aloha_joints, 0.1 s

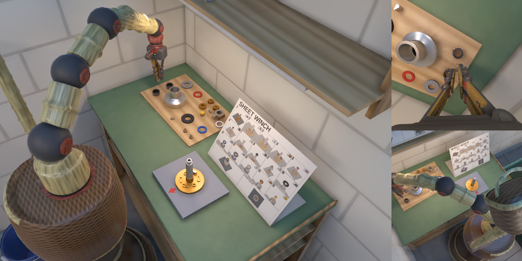R joints -42 50 15 58 0 56 5, 600 515 102, 0 0 -100, -61 80 0, 8. Torso joints 229. Base. Camera 128 -777 1104, 33 61 -72, 88 -47 0
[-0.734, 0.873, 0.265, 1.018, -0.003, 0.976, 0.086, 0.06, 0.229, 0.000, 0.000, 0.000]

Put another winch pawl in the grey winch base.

[-0.687, 0.762, 0.314, 1.140, -0.003, 0.947, 0.239, 0.00, 0.229, 0.000, 0.000, 0.000]
